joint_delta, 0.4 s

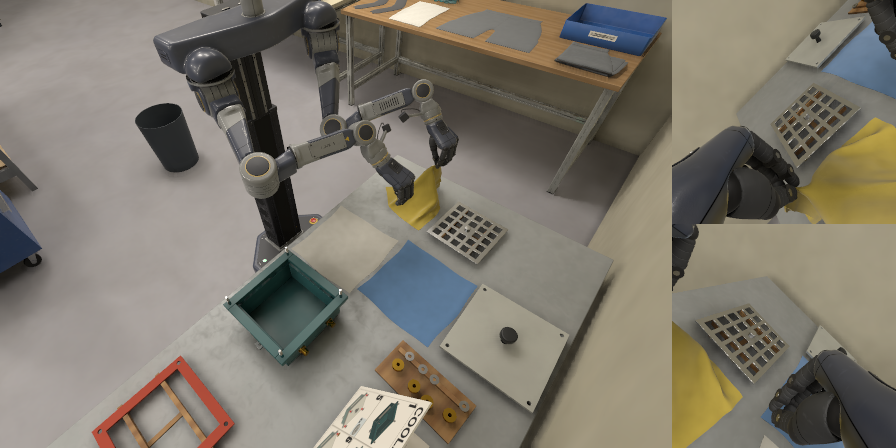R joints 14 74 -87 83 36 -69 63, 575 30 145, 9 2 -100, 97 21 9, 0, tips 15 43 124, 22 52 126, 4 50 125, -12 51 122, -28 53 109. L joints -33 52 68 94 -15 -85 -54, 573 240 139, 8 -2 -100, -97 21 -8, 0, tips 15 -43 125, 23 -52 126, 5 -50 126, -13 -47 122, -28 -49 110. Torso joints 648. Base. Camera 976 -631 916, -47 44 -76, 73 68 -5

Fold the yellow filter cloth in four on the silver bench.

R500501501501502499499500t500503499i499497499m500500500r500500500l500500500 L540481524480531493446500t503477490i497513495m500509496r500500500l500499500 T499 B500500500
